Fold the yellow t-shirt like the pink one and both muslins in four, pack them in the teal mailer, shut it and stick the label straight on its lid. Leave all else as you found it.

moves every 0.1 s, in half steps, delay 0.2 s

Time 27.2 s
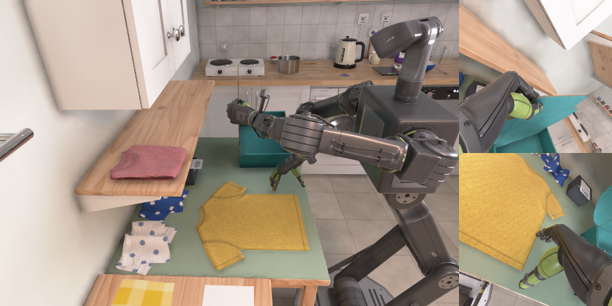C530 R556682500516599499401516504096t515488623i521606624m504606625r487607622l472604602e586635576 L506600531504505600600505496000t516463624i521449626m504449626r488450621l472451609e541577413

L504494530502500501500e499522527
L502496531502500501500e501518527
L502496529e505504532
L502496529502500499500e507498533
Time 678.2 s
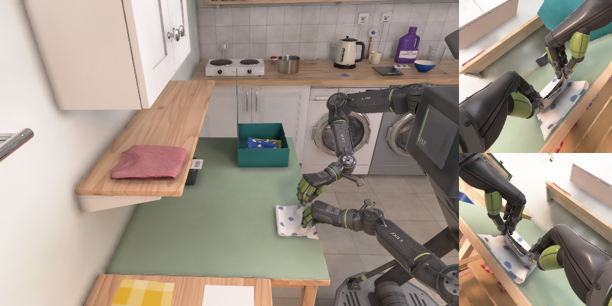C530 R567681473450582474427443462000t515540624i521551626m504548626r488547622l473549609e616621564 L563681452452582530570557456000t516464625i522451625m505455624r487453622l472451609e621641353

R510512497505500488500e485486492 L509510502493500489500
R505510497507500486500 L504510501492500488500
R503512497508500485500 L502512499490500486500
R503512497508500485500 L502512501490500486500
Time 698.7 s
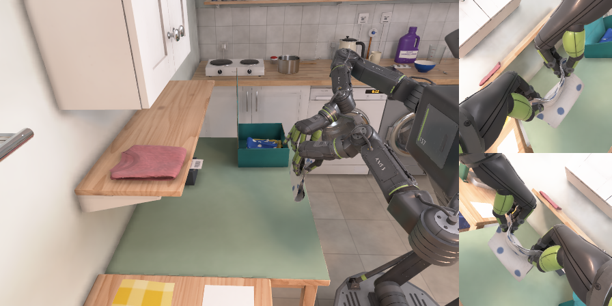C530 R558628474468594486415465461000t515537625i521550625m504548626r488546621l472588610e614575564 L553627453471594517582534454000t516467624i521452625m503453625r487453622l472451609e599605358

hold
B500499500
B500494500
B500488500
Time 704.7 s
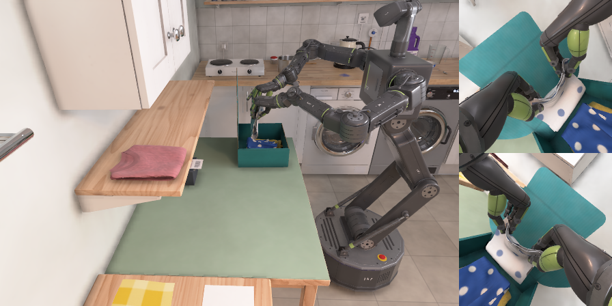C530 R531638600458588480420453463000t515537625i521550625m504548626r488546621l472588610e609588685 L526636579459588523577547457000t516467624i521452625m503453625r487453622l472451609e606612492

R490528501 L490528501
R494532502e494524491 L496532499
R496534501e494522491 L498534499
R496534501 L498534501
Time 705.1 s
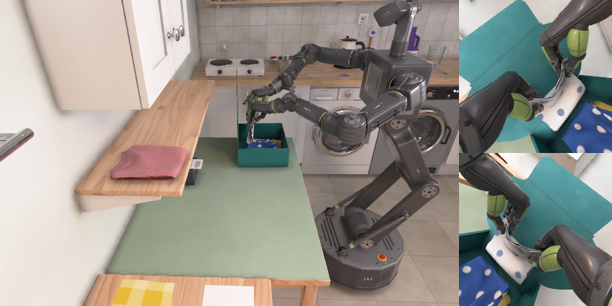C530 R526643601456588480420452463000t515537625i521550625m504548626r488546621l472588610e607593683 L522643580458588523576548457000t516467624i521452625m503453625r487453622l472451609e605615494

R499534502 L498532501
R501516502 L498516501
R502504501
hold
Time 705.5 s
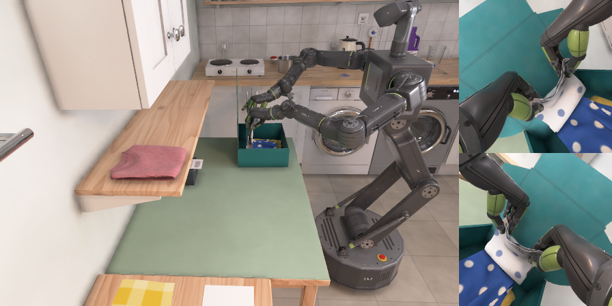C530 R525651601456588480420452463000t515537625i521550625m504548626r488546621l472588610e607598682 L521650580458588523576548457000t516467624i521452625m503453625r487453622l472451609e606620496

hold
hold
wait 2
R506506500 L506506498
R511516501 L510516499502500501500
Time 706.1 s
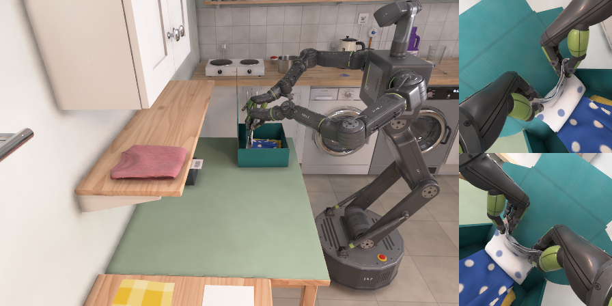C530 R525651601456588480420452463000t515537625i521550625m504548626r488546621l472588610e607599682 L521650580458588523576548457000t516467624i521452625m503453625r487453622l472451609e606620496

R511520503 L513522501
R511518503 L515522500
R515518502 L516518500
R518516499 L518516497498500499500
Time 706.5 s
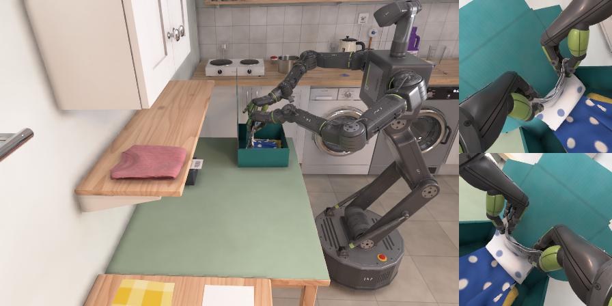C530 R527655601456588480420452463000t515537625i521550625m504548626r488546621l472588610e607602682 L522654580457587524576549458000t516467624i521452625m503453625r487453622l472451609e607623496

R520516499501500498500 L518514497e503500497
R518514499 L518514499498500499500
R519514501501500498500 L518514499499500496500
R519516501501500498500 L518516499
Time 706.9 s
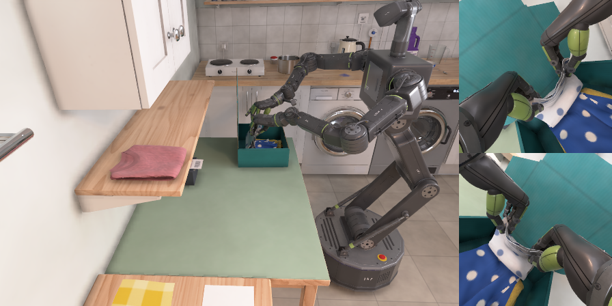C530 R530659601457588480420453463000t515537625i521550625m504548626r488546621l472588610e608605683 L526658580458588524577548457000t516467624i521452625m503453625r487453622l472451609e609625495

R518514499501500498500 L518514499498500499500
R518516499501500498500e500500500 L520516499498500499500
R519516501501500498500e500500500 L518516499499500498500
R518514499e502508501 L518516499499500498500
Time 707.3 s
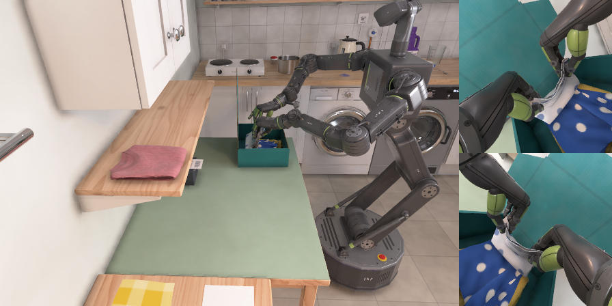C530 R534662600459589481419454463000t515537625i521550625m504548626r488546621l472588610e609607684 L529662579460589522578546457000t516467624i521452625m503453625r487453622l472451609e610627494

R516516500501500498500 L518514499497500497500
R517516502 L518514499
R519516501501500498500 L518516499499500498500
R518516499501500498500 L518516499499500498500
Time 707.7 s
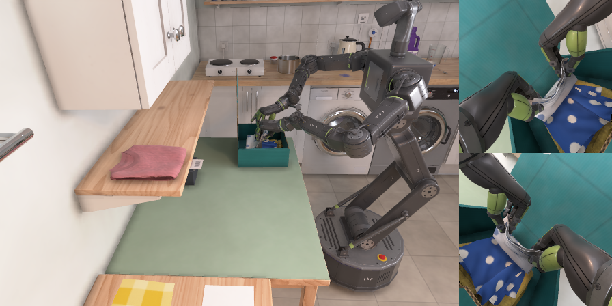C530 R538667600460590482418456463000t515537625i521550625m504548626r488546621l472588610e609608684 L533665579462590522578544456000t516467624i521452625m503453625r487453622l472451609e612629493

R518516499501498498500 L516516500498500499500
R516516500501500498500 L516516500497500497500
R515518500501500498500 L516518500
R516518500501500498500 L516518498499500498500
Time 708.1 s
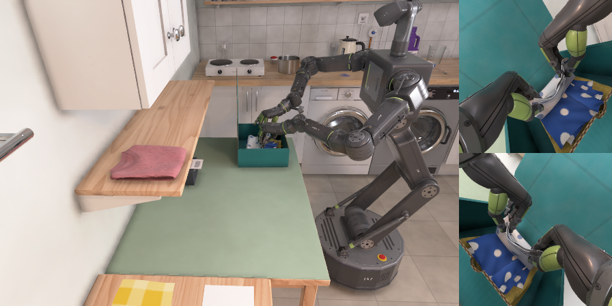C530 R541670600462591482418458462000t515537625i521550625m504548626r488546621l472588610e610611685 L536670579463591521579542456000t516467624i521452625m503453625r487453622l472451609e613631492

R516518500503500497500 L516518498499500496500
R515516500501500498500 L515516500
R510508499 L510510499498500499500
hold
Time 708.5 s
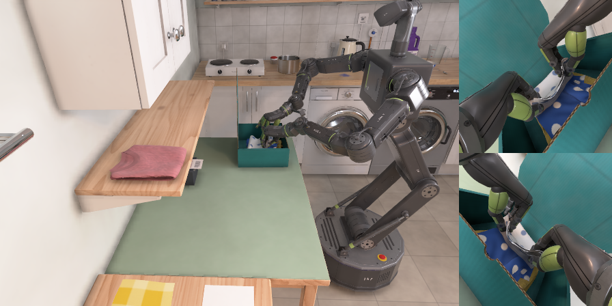C530 R544675600464592483417460462000t515537625i521550625m504548626r488546621l472588610e611613685 L540674579465592520580540456000t516466624i521452625m503453625r487453622l472451609e615633492

hold
hold
hold
R506502500503500497500 L506500500499500498500
R510504499504500493500 L510502499497500497500
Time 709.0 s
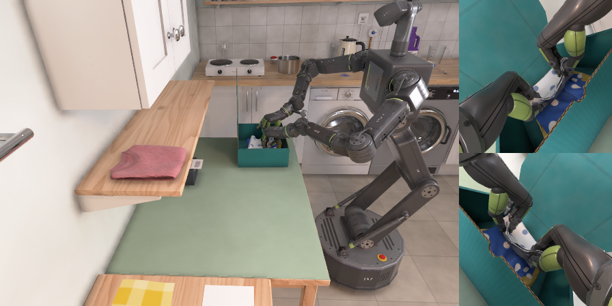C530 R545676600464592483417460462000t515537625i521550625m504548626r488546621l472588610e611614685 L540675579466592519580539456000t516466624i521452625m503453625r487453622l472451609e615633492

R512504499502498493500 L512502499497500495500
R513504501503500495500e492484494 L513502501497502495500
R511504501505500495500e492486494 L511504501497502495500
R510502499502500493500e494492493 L510504499497500495500
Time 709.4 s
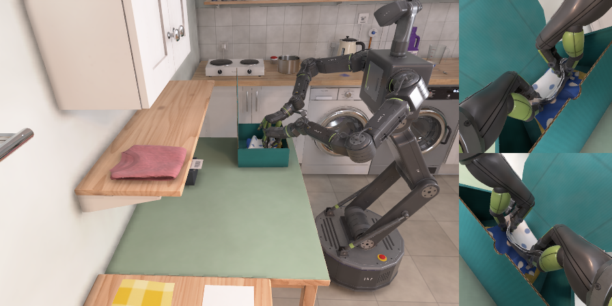C530 R547677600468593485415464461000t515537625i521550625m504548626r488546621l472588610e610613684 L542676579469593518582536455000t516466624i521452625m503453625r487453622l472451609e615633492

R508502500501500496500
L504498501
hold
hold
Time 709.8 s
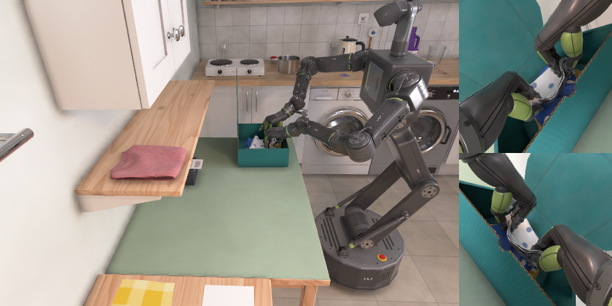C530 R548678600471595486414468460000t515537625i521550626m504548626r488546621l472588610e609611683 L544677579471594516582533454000t516466624i521452625m503453625r487453622l472451609e614632492

Rt505538479i497477488 Lt504461481
Rt503528487i498487494m501496496r500505501l500499500 Lt503471488i498512494m501503497r499495500l499495501
Rt501505497i500505500m500510499r499514501l501489501 Lt500493497i499493500m501489500r500487501l498489501
Rt500488500i501516501m500519500r498521501l501488500 Lt499509500i500481500m500478502r500479500l499480500
Rt500484501i503518499m500517500r500515500l501489498 Lt499513501i500481501m501484500l501483499
Rt500484501m500513500r500506499 Li500484500m501487499r500490499
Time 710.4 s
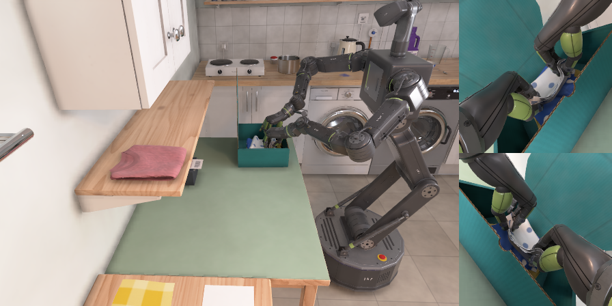C530 R548678600471595487414468460000t515539624i518554626m504551625r487552622l472582611e609611683 L544677579471594516582533454001t516464624i521449625m503449625r487447622l471446610e614632492

Rt500494500i501506499m500505500r501505499l500499499 Lt500505500i500494500m501495499l501495499
Ri500501500l499501500 Li500499500m500498500
Li500501500l500499500
hold
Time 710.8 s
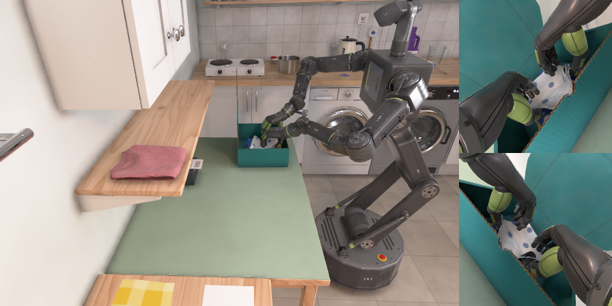C530 R548678600471595487414468460032t515523624i521571625m504570625r487567621l473571609e609611683 L544677579471594516582533454032t515476625i521429625m504430625r487430621l472429609e614632492

hold
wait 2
R502496499501500498500 L502496499497500497500
R502496499503500495500 L504496499497500495500
R502494501503500495500 L504494499497500495500
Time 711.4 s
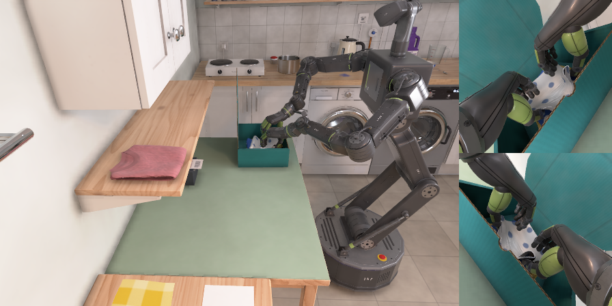C530 R548678600471595487414468460032t515523624i521570625m504570625r488570621l472572609e609611683 L544677579472595516582533454031t515476624i521430626m504430625r487430621l472427609e614632492

R504494501503500495500 L504496499497500495500
R504494499503500495500 L502494499497500495500
R506496498501500496500 L502494499497500495500
R506494500501500496500 L504494501497500495500
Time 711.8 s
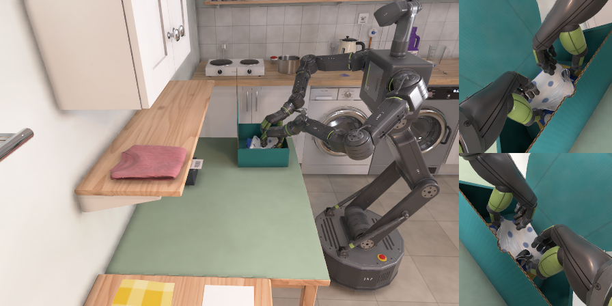C530 R549677600475596489413473460032t515523624i521570625m504570625r488570621l472572609e608608683 L544676579476596513584528453031t515476624i521430626m504430625r487430621l472427609e613630493

R506490500502500493500 L508492500497500495500e488484503
R506490500504500493500 L508490500497500495500
R508492498502500493500 L508490500496500493500
R508490498503500495500 L506490500496500493500
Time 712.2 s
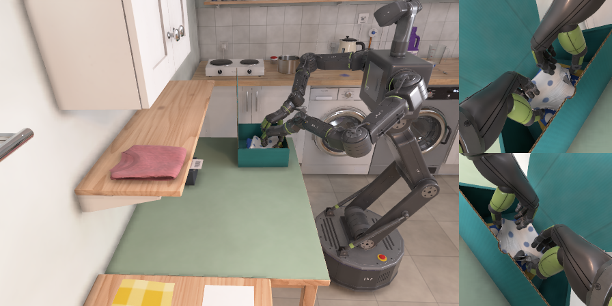C530 R550676600479597490412477459032t515523624i521570625m504570625r488570621l472572609e608605682 L545675579480597511585523452031t515476624i521430626m504430625r487430621l472427609e611628493

R508490500503498495500 L506492500497500495500
R508490500502498493500 L507492502498500494500
R508490498502500493500 L509490502498500494500
R508488498 L508486500497500497500
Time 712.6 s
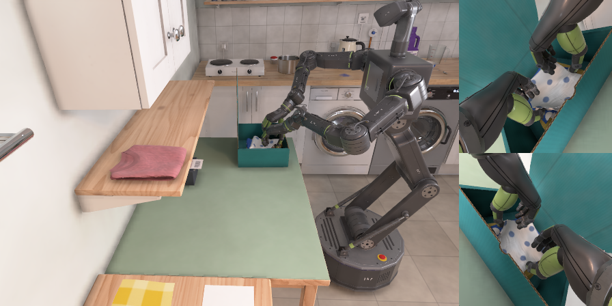C530 R551675600483598492411482458032t515523624i521570625m504570625r488570621l472572609e607602681 L546674578484598508586518452031t515476624i521430626m504430625r487430621l472427609e609625494

R508484498 L508484500
R506482500 L506482500
R506482500 L506480500
R506480500e498480499 L506480498
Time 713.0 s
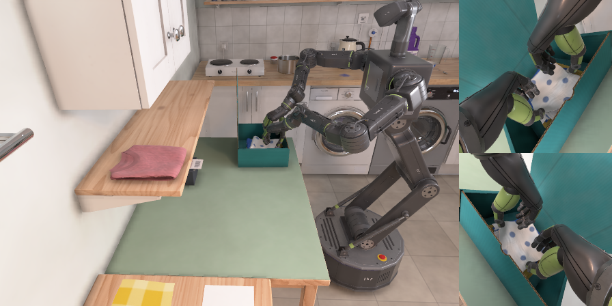C530 R552673600486599493411484458032t515523624i521570625m504570625r488570621l472572609e606599681 L548672579487599507586515451031t515476624i521430626m504430625r487430621l472427609e609623494

R506480500e500482500 L506482498
R508482500e501490502 L506482500
R506482500e501492502 L504482501
Re499492496 L504492501
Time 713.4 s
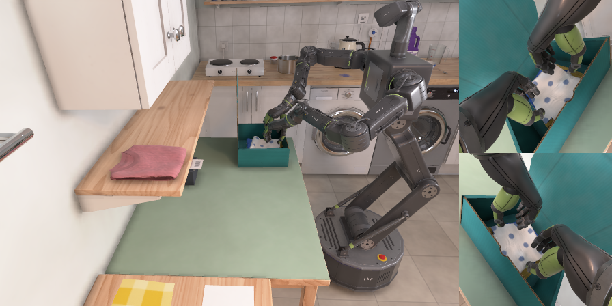C530 R553669600486599494411484458032t515523624i521570625m504570625r488570621l472572609e606596681 L549668578487599507586515451031t515476624i521430626m504430625r487430621l472427609e609622493

hold
hold
hold
hold
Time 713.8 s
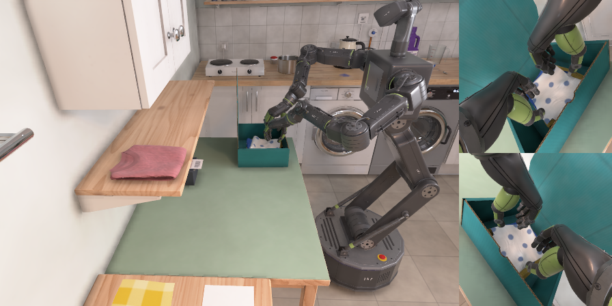C530 R554667600486599494410484458032t515523624i521570625m504570625r488570621l472572609e607594681 L549666578487599507586515451031t515476624i521430626m504430625r487430621l472427609e608621493

hold
hold
L502496501
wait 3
R501470502 L502472499501498502500
R499444504500498500500 L499446498502496501500
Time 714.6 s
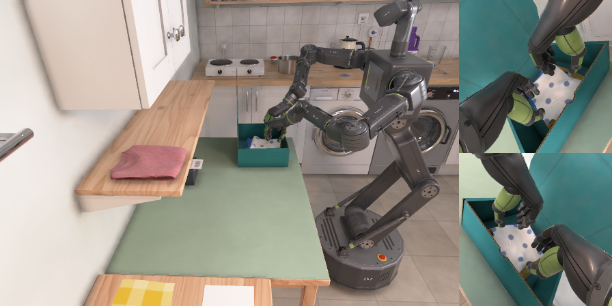C530 R554667600486599494411484458032t515523624i521570625m504570625r488570621l472572609e607594681 L549666579487599507586515451031t515476624i521430626m504430625r487430621l472427609e608621493

R497432505 L499434496502496501500
R498434507 L499436496501496502500
R495438514496500499500 L495434497501494504500
R492446523494502500500e518468520 L491436498502492506500e490470503
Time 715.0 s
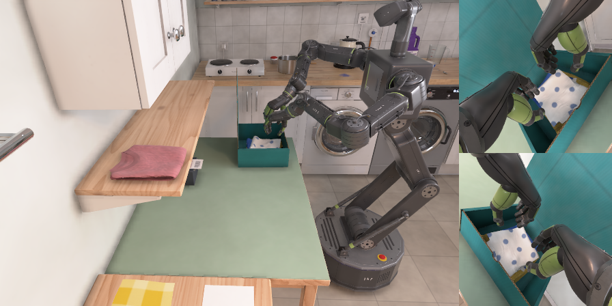C530 R553657601486599494411484458032t515523624i521570625m504570625r488570621l472572609e608588683 L549656578485599508587517454031t515476624i521430626m504430625r487430621l472427609e608618492

R487454537490504501500e522474527 L489438499503492505500e490468501
R485458545487506499500e528484534 L487438499503490505500
R484460548487506497500 L487438499502490508500
R482458548485506500500 L485436500503490510500
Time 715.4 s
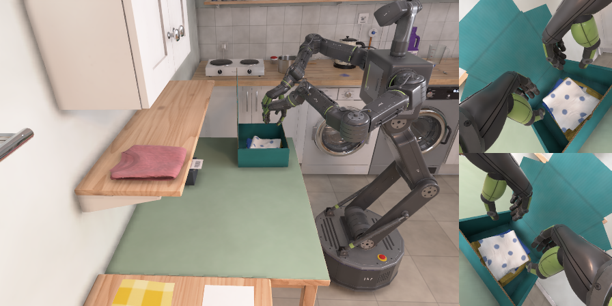C530 R550646607486598488410482460032t515523624i521570625m504570625r488570621l472572609e612581688 L546642577481598509589521459031t515476624i521430626m504430625r487430621l472427609e606611492

R482460548485508500500 L485436498502490508500
R484460548485508500500 L484438496502490508500
R483460546485508500500 L484438496504490507500
R482462546485508500500 L485440498504490507500
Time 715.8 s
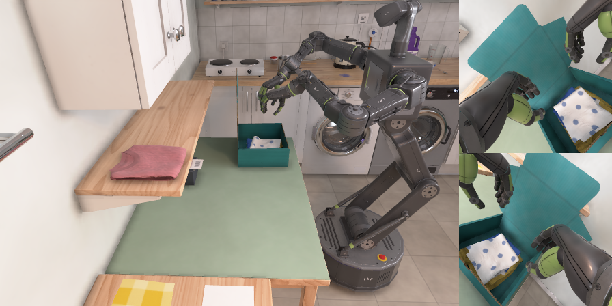C530 R546637617486597478408479467032t515523624i521570625m504570625r488570621l472572609e619580696 L543629577475596509590526466031t515476624i521430626m504430625r487430621l472427609e604606493

R480466547483508498500e522496519 L482440501502490508500
R474470550481510499500e519500518 L478442504500490508500
R472472551479510499500e517506516 L477442506500490508500
R474474549477510498500 L475442507502490508500
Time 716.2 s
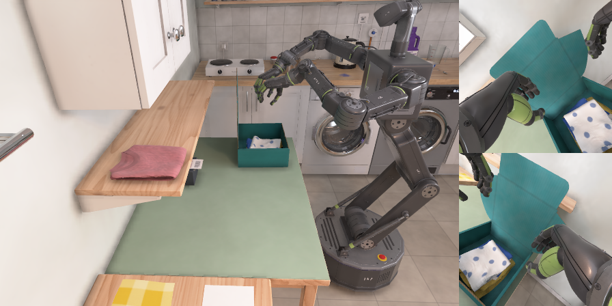C530 R541630627485593467406477476032t515523624i521570625m504570625r488570621l472572609e625579702 L538616577469595509591532474031t515476624i521430626m504430625r487430621l472427609e602602496

R472474551477512498500 L473442507502490508500
R472472549479512499500e506512509 L475442507502490508500e489468528
R474472549479512499500e506516509 L475444507502490508500
R474472549477512500500 L474444505502490508500
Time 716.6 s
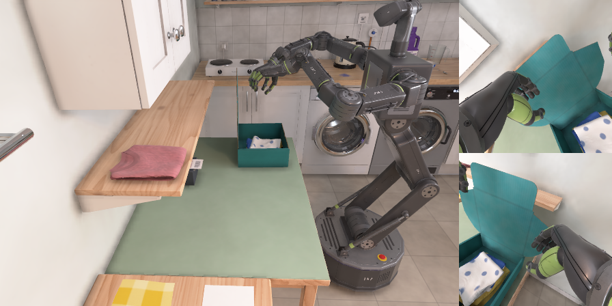C530 R534624637483587454404475488032t515523624i521570625m504570625r488570621l472572609e629581705 L532604579464593508591537481031t515476624i521430626m504430625r487430621l472427609e598596502

R474476549477512498500 L474444505500490508500
R473476545477510498500 L474444505500490508500
R469482531477512498500 L470460504502490506500
R467492515475514499500 L464478504502492506500
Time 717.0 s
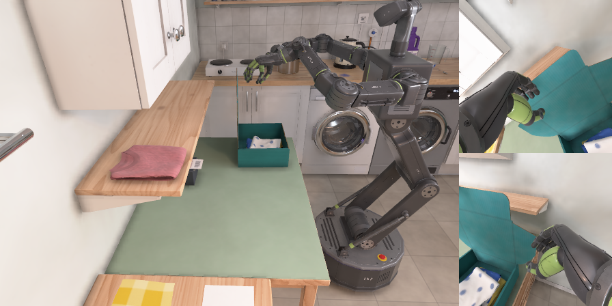C530 R527618647480578441403475501032t515523624i521570625m504570625r488570621l472572609e631585708 L526592581458591505590542488031t515476624i521430626m504430625r487430621l472427609e596589508

R466498503473514499500 L457488503502492506500
R464502497473514499500 L455494504499492504500
R464502495473514499500 L456496506499492504500
R466502497475514499500 L460496505501492504500
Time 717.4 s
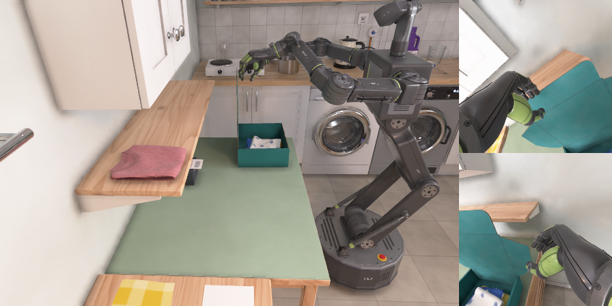C530 R519617651474566429403479515032t515523624i521570625m504570625r488570621l472572609e628590706 L517587582455589503589545495031t515476624i521430626m504430625r487430621l472427609e595586515

R481500497484510500500 L478496502
L496498499501498502500
hold
R505496497
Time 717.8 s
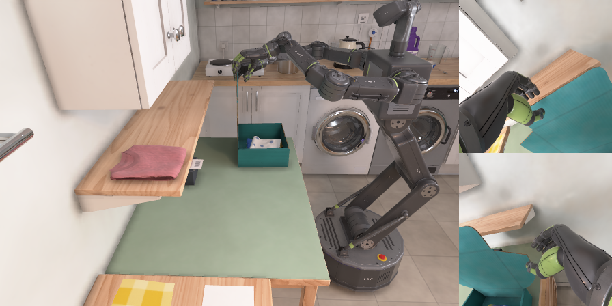C530 R512618650469554422405483526032t515523624i521570625m504570625r488570621l472572609e624595704 L509587583454589501589546498031t515476624i521430626m504430625r487430621l472427609e593585521

hold
L501498498
R503498495 L501498496e501494502
R502496493
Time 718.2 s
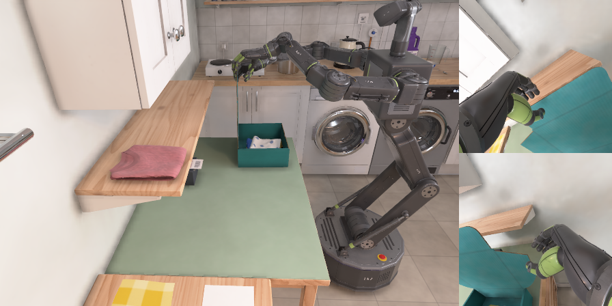C530 R513617650469555422405482526032t515523624i521570625m504570625r488570621l472572609e625595704 L509587583453588501588547499031t515476624i521430626m504430625r487430621l472427609e593585521

hold
hold
hold
L501498498
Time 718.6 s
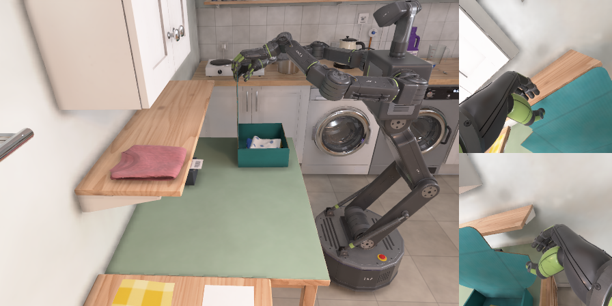C530 R513617650469555422405482526032t515523624i521570625m504570625r488570621l472572609e624595703 L509587583453588501588547499031t515476624i521430626m504430625r487430621l472427609e594584521

L499502498
L495510497
L493518496
L493520496
L491518498
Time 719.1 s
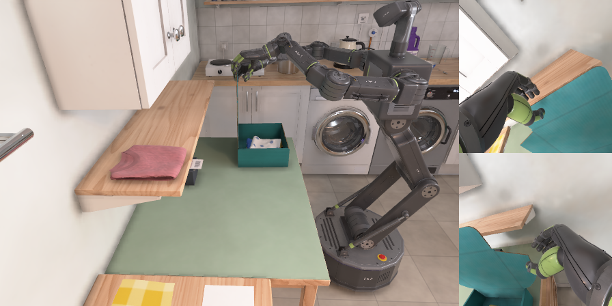C530 R513617650469555422405482526032t515523624i521570625m504570625r488570621l472572609e624595703 L508588583453588501588547499031t515476624i521430626m504430625r487430621l472427609e593585521

L491518498
L493518498500502500500
L493518498
L495514495
